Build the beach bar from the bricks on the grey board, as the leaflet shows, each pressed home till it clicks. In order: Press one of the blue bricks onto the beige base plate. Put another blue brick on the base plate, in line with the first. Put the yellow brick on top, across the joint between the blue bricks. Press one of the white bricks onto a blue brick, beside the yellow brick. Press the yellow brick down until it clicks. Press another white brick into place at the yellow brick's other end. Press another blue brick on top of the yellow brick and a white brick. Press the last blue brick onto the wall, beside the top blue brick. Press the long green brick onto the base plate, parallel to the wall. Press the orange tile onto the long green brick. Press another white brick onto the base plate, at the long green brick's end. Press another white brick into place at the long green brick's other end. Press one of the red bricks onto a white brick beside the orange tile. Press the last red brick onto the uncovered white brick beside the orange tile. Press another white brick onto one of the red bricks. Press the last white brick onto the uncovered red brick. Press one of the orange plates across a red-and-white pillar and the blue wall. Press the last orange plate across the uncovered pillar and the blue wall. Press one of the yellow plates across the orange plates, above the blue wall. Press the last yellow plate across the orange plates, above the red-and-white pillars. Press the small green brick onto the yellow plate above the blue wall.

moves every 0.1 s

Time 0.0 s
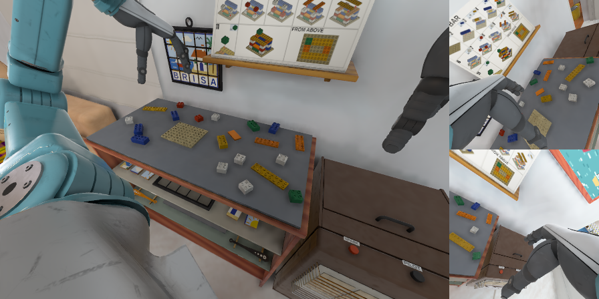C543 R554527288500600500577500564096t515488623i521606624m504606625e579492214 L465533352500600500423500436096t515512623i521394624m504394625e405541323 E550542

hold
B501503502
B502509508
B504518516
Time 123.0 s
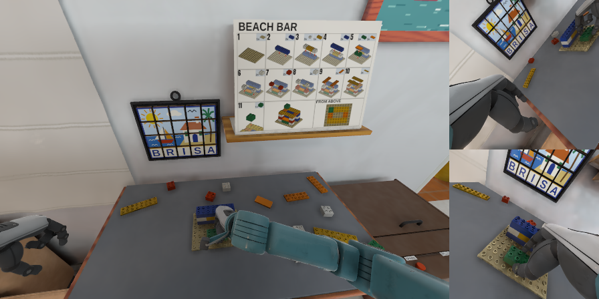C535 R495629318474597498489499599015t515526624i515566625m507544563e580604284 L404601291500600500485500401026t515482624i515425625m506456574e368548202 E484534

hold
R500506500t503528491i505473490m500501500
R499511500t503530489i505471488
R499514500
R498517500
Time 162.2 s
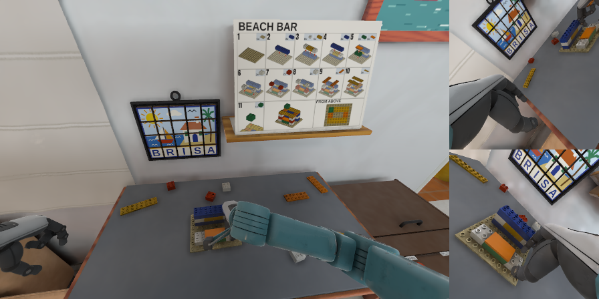C535 R505623319500600500484500599023t515520624i515572625m507544566e578601289 L404601291500600500485500401026t515482624i515425625m506456574e368548202 E484534

R500474500m499500506
R500480500m499500505
R500487500m499499505
R500494500m500500502
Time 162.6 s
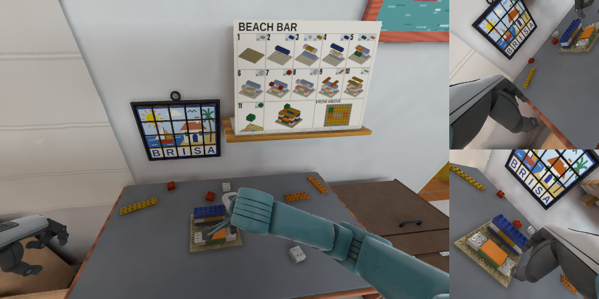C535 R505615319500600500483500599024t515520624i515573625m506544573e575599292 L404601291500600500485500401026t515482624i515425625m506456574e368548202 E484534

Rm500500502
R500500500
Rm500500501
hold
R499500502500501500500t500494500i500506500
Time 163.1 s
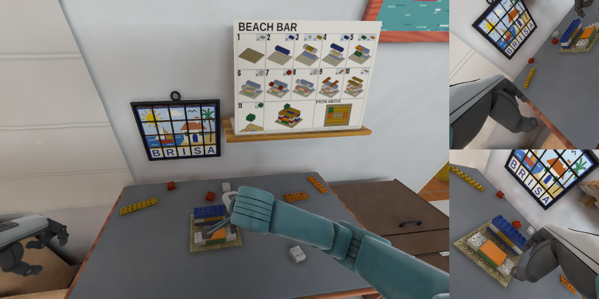C535 R505614319500600500484500599024t515520624i515573625m506543574e575599292 L404601291500600500485500401026t515482624i515425625m506456574e368548202 E484534

R497498506500503500500t500493500i500507500
R493496515500506500500
R487496528500510500500
R481498541500515500500
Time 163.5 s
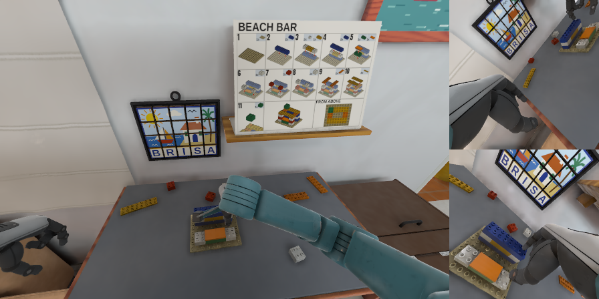C535 R501613328500600500495500600033t515513624i515580625m506543574e569598295 L404601291500600500485500401026t515482624i515425625m506456574e368548202 E484534

R476499550500519500500e460487516
R474504553500521500500e458484515
R475511552501520500500
R478519545501518500500
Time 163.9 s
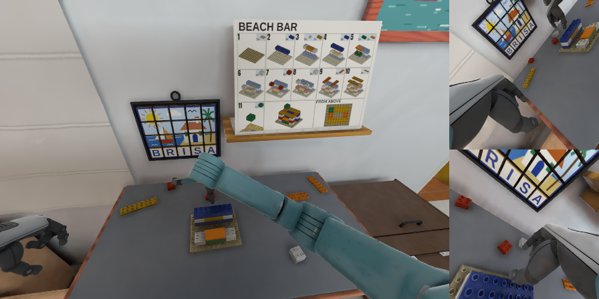C535 R491616349501600499523501597034t515513624i515580625m506543574e552592300 L404601291500600500485500401026t515482624i515425625m506456574e368548202 E484534

R483526536501514501500
R489525525501509501500
R494519514502505501500
R497511506
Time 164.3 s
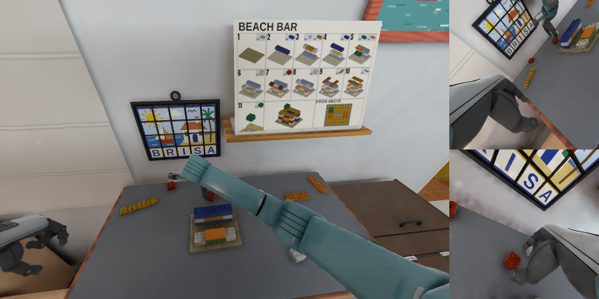C535 R487625358500600500535500594034t515513624i515580625m506543574e542590300 L404601291500600500485500401026t515482624i515425625m506456574e368548202 E484534

R499505502501501500500
hold
hold
hold
R500504500t500506500i500495500
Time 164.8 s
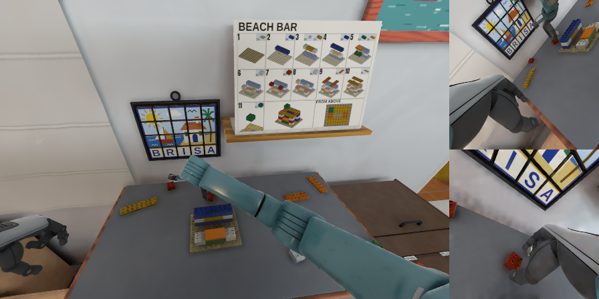C535 R487626358500600500535500594034t515513624i515580625m506543574e542590300 L404601291500600500485500401026t515482624i515425625m506456574e368548202 E484534

R500509500500499500500
R500511499i500495500
R500511499t500504500i500495500
R500508500t500503500i500495500
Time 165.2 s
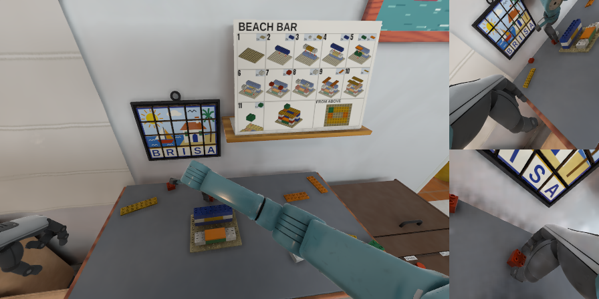C535 R487630358500600500535500594024t515519624i515574625m506543574e542591299 L404601291500600500485500401026t515482624i515425625m506456574e368548202 E484534

R499505500t500503500i500495500
R500502500t500503500i500495500
R500501500t500503500i500495500
Rt500503500i500495500
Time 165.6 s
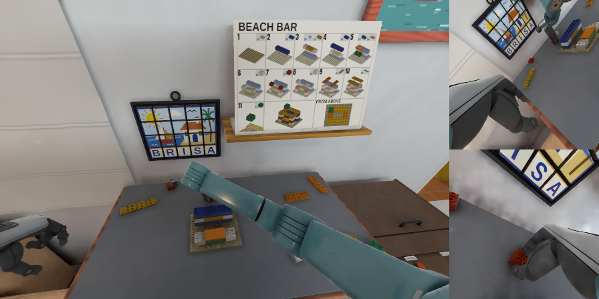C535 R487631358500600500534500594018t515523624i515568626m506543574e542592298 L404601291500600500485500401026t515482624i515425625m506456574e368548202 E484534

Rt500504500i500495500
Rt500501500i500499500
R500499500t501506499i501493498m500500499
R501495498t501514497i502485496m500500497
R502489495500498500500t502520494i503479493
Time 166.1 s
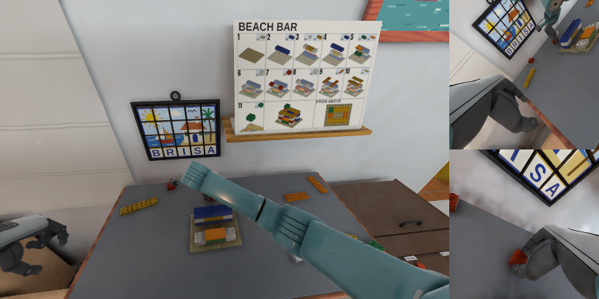C535 R487629358500600500534500594016t515524624i515565625m506544573e542592299 L404601291500600500485500401026t515482624i515425625m506456574e368548202 E484534

R506478488500495500500m500500497
R511467479500492500500t502521494i503480493m500500497e523500505
R517463468500488500500m500500497e531501504
R522465458499484500500m500500497e536504501
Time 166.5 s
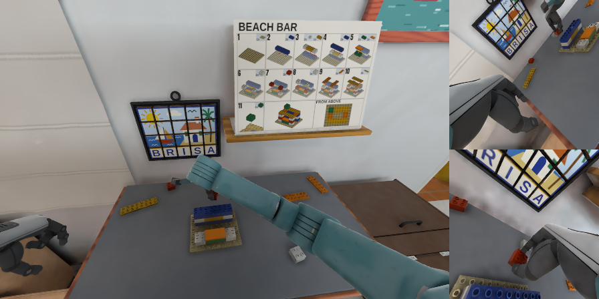C535 R491618350499600501524499597015t515525624i515565625m506544569e551592300 L404601291501600500485500401026t515482624i515425625m506456574e368548202 E484534

R527477449499481500500m500500497e541510495
R529489446499480499500e543513489
R527505449499481499500m500500497e543514483
R523516456499483499500e540512481
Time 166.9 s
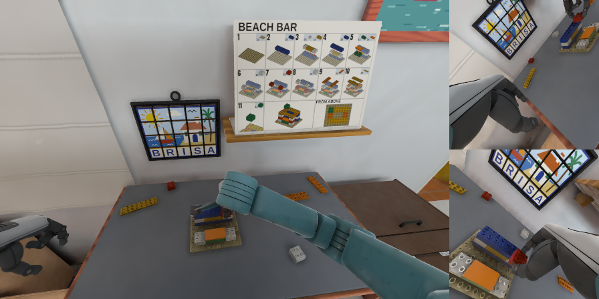C535 R502612329499600501497499600015t515525624i515565625m506544566e568597296 L404601291501600500485500401026t515482624i515425625m506456574e368548202 E484534

R516524469499488499500m500500497
R508525483499494500500
R503519493499498500500
R501512498m500501499
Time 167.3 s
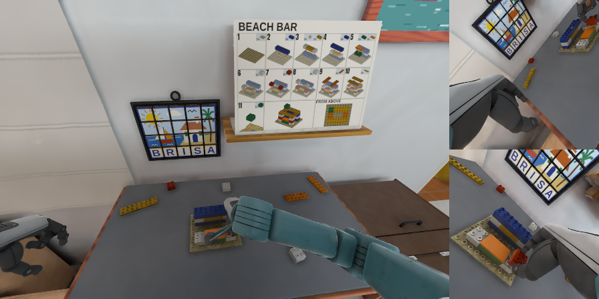C535 R506622320500600500485500599015t515525624i515565625m506544563e578601289 L404601291500600500485500401026t515482624i515425625m506456574e368548202 E484534

R500506500
hold
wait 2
R499500500
R497500499500499500500
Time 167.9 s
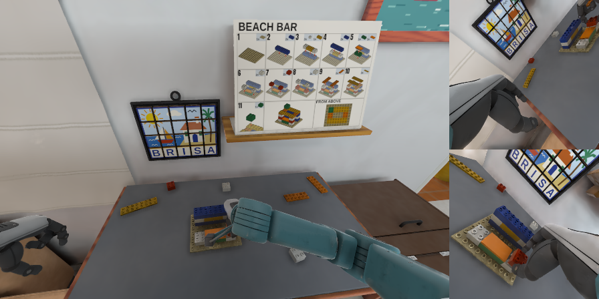C535 R506623320500600500485500599015t515525624i515565625m506545563e578601289 L404601291500600500485500401026t515482624i515425625m506456574e368548202 E484534

hold
R498500499
R499501500
hold
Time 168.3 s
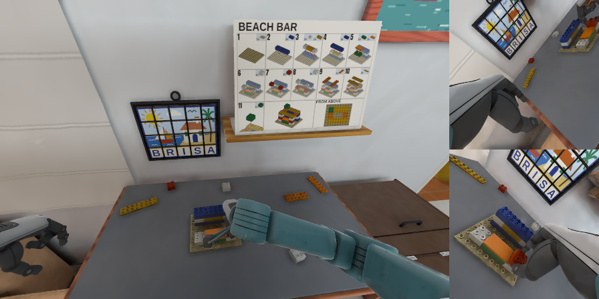C535 R505623319500600500484500599015t515525624i515565625m506545563e578601289 L404601291500600500485500401026t515482624i515425625m506456574e368548202 E484534

R500502500
R500502500
R500502500
hold
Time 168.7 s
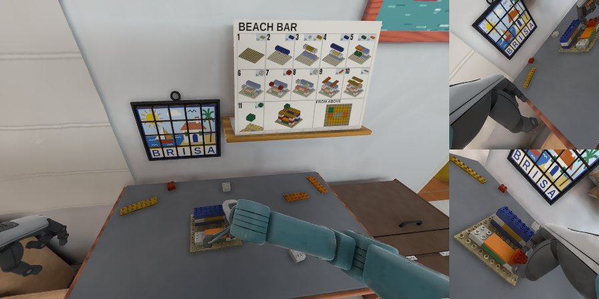C535 R505624320500600500484500599015t515525624i515565625m506545563e578601289 L404601291500600500485500401026t515482624i515425625m506456574e368548202 E484534

hold
R500499500
R500498500
hold
R501498501
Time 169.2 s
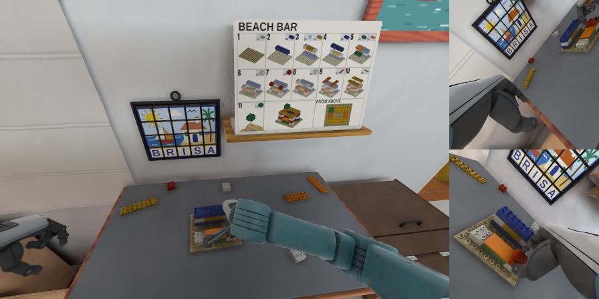C535 R505623319500600500484500599015t515525624i515565625m506545563e578601289 L404601291500600500485500401026t515482624i515425625m506456574e368548202 E484534

R501500501
hold
R500503500
R500503500
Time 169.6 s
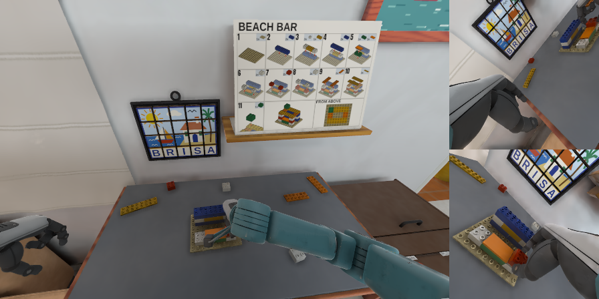C535 R505624320500600500484500599015t515525624i515565625m506545563e578601289 L404601291500600500485500401026t515482624i515425625m506456574e368548202 E484534

hold
hold
R500500500
R500498499
R500498499500501500500t500521494
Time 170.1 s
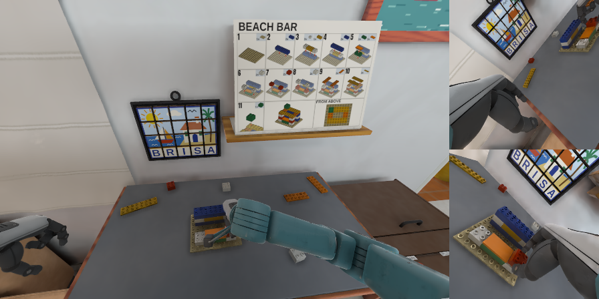C535 R506623319500600500484500599015t515525624i515565625m506545563e578601289 L404601291500600500485500401026t515482624i515425625m506456574e368548202 E484534

hold
R499500500
R499502500
R500503500
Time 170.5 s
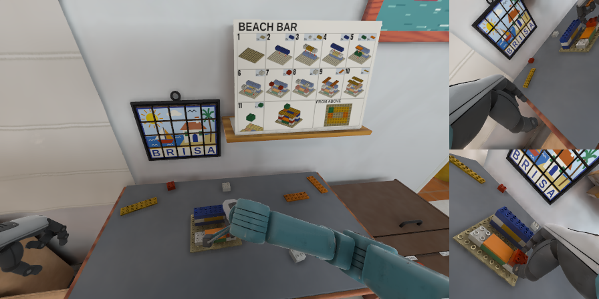C535 R505623320500600500485500599015t514525624i515565625m506545563e577602289 L404601291500600500485500401026t515482624i515425625m506456574e368548202 E484534

hold
R500502500
Rt503521494
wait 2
R500500500
R500498500
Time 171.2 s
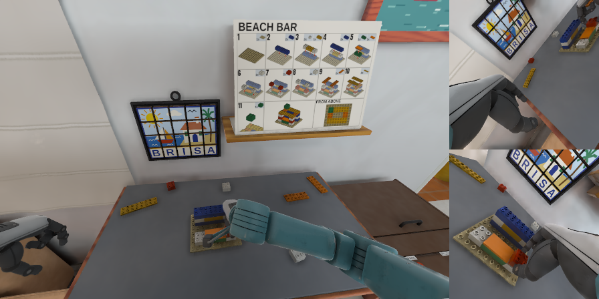C535 R505624320500600500485500599015t514525624i515565625m506545563e577602289 L404601291500600500485500401026t515482624i515425625m506456574e368548202 E484534

R500498499500501500500
R500499499500502500500
hold
R500502500500501500500
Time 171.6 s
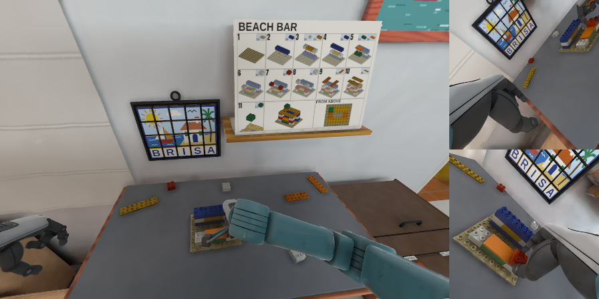C535 R505623319500600500487500599015t514525624i515565625m506545563e577602289 L404601291500600500485500401026t515482624i515425625m506456574e368548202 E484534

R500502500
R500502500
R500502500
hold
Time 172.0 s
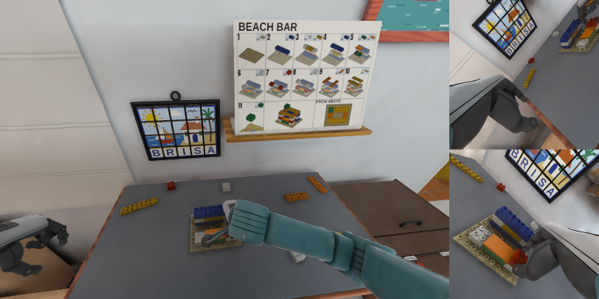C535 R505624319500600500487500599015t514525624i515565625m506545563e577602288 L404601291500600500485500401026t515482624i515425625m506456574e368548202 E484534

hold
R500505500t504525493i504477492
R500508500t504526492i504476491
R500511500
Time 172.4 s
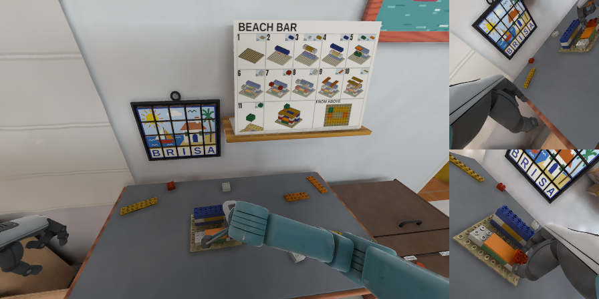C535 R505625320500600500487500599015t515525624i515565625m506545563e577602288 L404601291500600500485500401026t515482624i515425625m506456574e368548202 E484534

R500512500
hold
Rt503525492i504476491
R500506500
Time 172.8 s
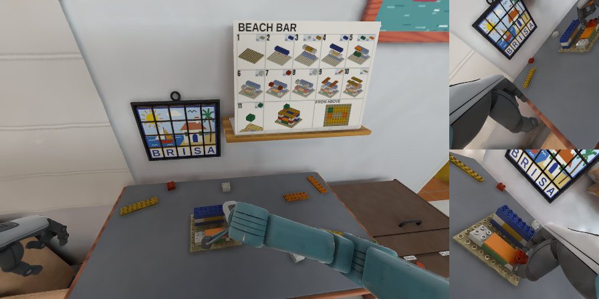C535 R505625320499600501488499599015t514525624i515565625m506545563e577603288 L404601291500600500485500401026t515482624i515425625m506456574e368548202 E484534

R500503500
R500503500
R500503500
hold
hold
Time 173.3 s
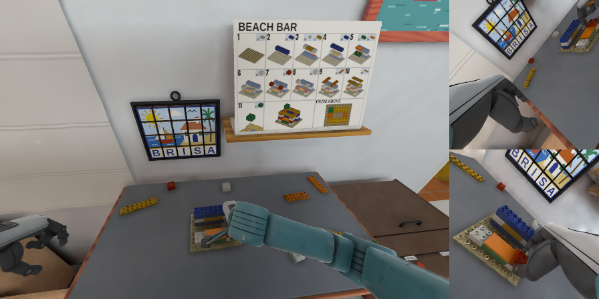C535 R505625319500600500487500599015t514525624i515565625m506545563e577603288 L404601291500600500485500401026t515482624i515425625m506456574e368548202 E484534

R500503500t501513497i502487496 L503500506500498500500t500505500i500494500
R500502500t500501500i500499500 L506500513500497500500
R500501500t500499500i500501500 L510501523500496499500
R500500500t500498500i500501500 L514501531500494499500e501500538
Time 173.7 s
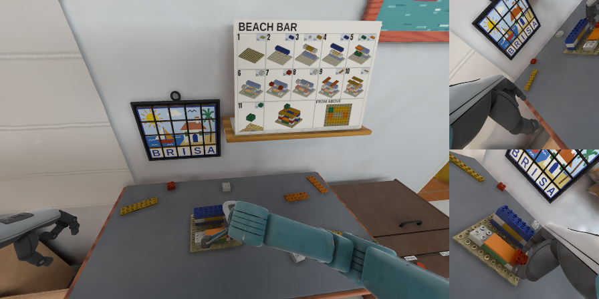C535 R505625319500600500488500599018t514523624i515567625m506545563e577602288 L407601298502600500490500401033t515486624i515420625m506456574e368549208 E484534

R500497500t500498500i500502500e501496503 L518502538500493498500
R501493500t500497500i500502500e500495505 L520503543500492498500
R501487500t501495500i500507500m500499504 L521506545500491498500
R501482501t501496500m500498507 L522507546500491498500
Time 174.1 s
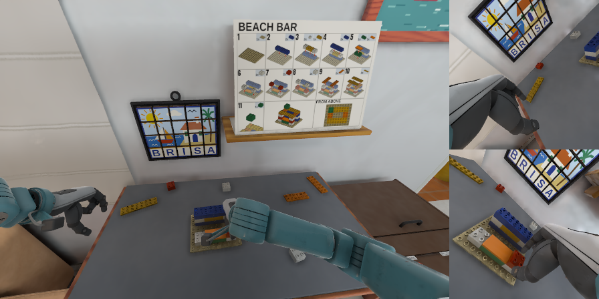C535 R505621319500600500487500599023t514519624i515571625m506544565e577601289 L415603316504600500502500400033t515486624i515420625m506456575e371550228 E484534

R505478502t501498500m500499509 L522508547501491498500
R512477504500499500500 L522510547501491498500
R524479508500498500500m500501505 L522512546501490498500
R536483512500497500500 L522514546501491498500
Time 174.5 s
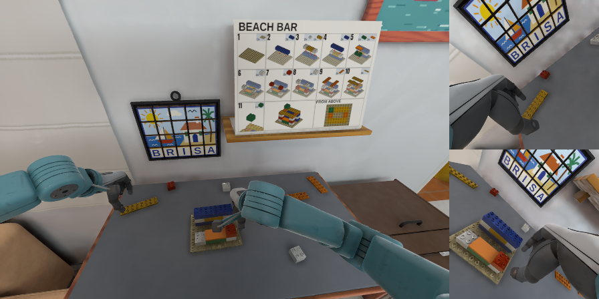C535 R512612322500600500486500599026t515518624i515575625m506543573e579598292 L425607335508600501515499401033t515486624i515420625m506456575e380554249 E484534

R548486515500497500500 L522516546501491498500
R555487517500496500500 L521519545501491498500e535510537
R558488518500496500500e562468480 L521520544502491498500e538510535
R558488519500496500500 L520520544502492498500
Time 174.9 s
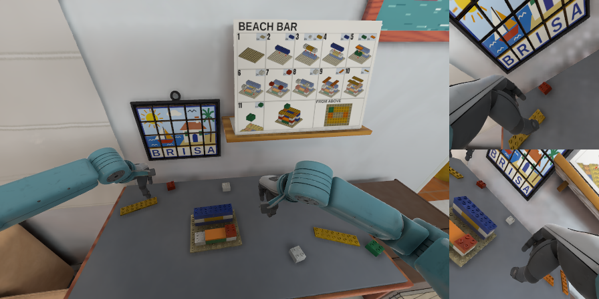C535 R532607328500600500481500598026t515518624i515575625m506544574e602588286 L433614351510599502526499403033t515486624i515420625m506456575e395558265 E484534

R558488519500496500500 L519520541502492498500
R558489518500496500500 L517520538501492499500
R554490517500496500500 L515518532501494499500
R548492515500497500500 L512516526501495499500
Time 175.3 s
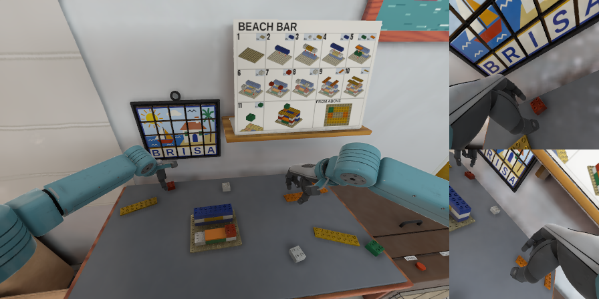C535 R558602336499600500474500597026t515518624i515575625m506544574e623568273 L441622368513599504537499407033t515486624i515420625m506456575e414563275 E484534

R534495511500498500500 L507512518
R521497507500498500500e512447490 L503508510501498500500
R510498504 L500505504
hold
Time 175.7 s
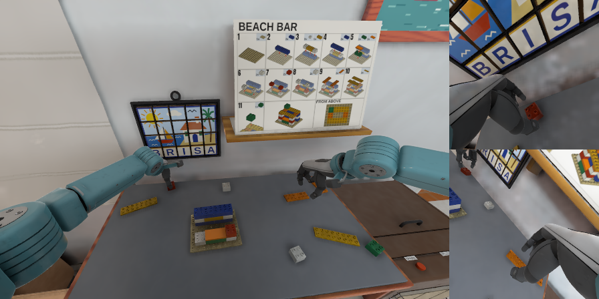C535 R566601339500600500472500596026t515518624i515575625m506544574e629548268 L443625372513599505539500408033t515486624i515420625m506456575e424565278 E484534

hold
hold
hold
L500504501t500496500i500503500
L500508501t500494500i500505500
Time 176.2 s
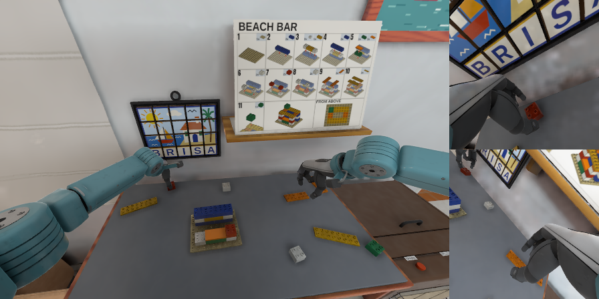C535 R566601339500600500472500596026t515518624i515575625m506544574e629548268 L443626373513599505539500408031t515485624i515421625m506456575e424565278 E484534

L501511501t500494500
L500510501t500495500i500505500
L501508500t500496500i500505500
L500505500i500505500
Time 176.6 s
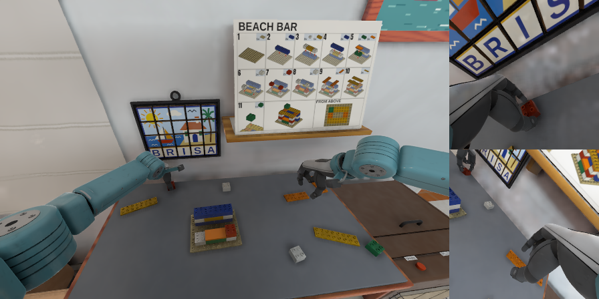C535 R566601339500600500472500596026t515518624i515575625m506544574e629548268 L443630373513599505539500408022t515479624i515427625m506456574e427567278 E484534

Lt500497500i500505500
L500501500t500496500i500505500
Li500505500
Lt500496500i500505500
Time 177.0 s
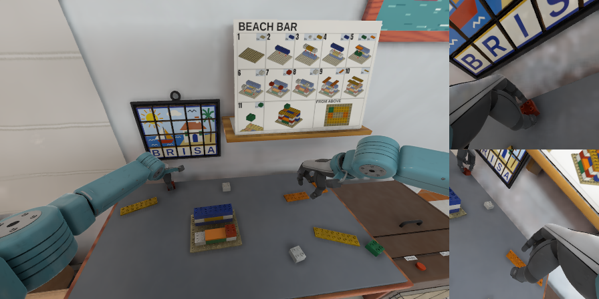C535 R566601339500600500472500596026t515518624i515575625m506544574e629548268 L443631373513599505539500408017t515476624i516431626m506456574e427567278 E484534

Lt500500499i500501500
Lt501493498i501508498m500500499
L501497499t501485496i502516495m501500497
L503493495t502479494i503521493
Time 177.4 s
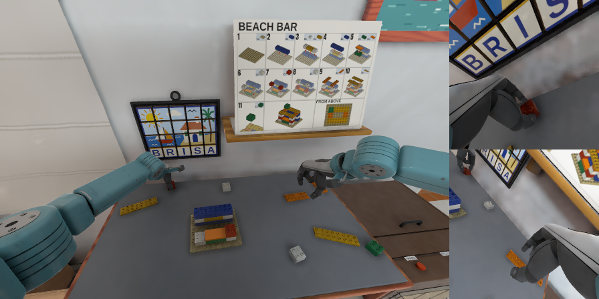C535 R566601339500600500472500596026t515518624i515575625m506544574e629548268 L443630372513599505539500408015t515475624i516433625m506456573e427567278 E484534

L509487487501502500500i502519494m500500497
L515483476500503500500m500500497e467490492
L523480464500504500500i502519494m500500497
L529478455500506500500m500500497
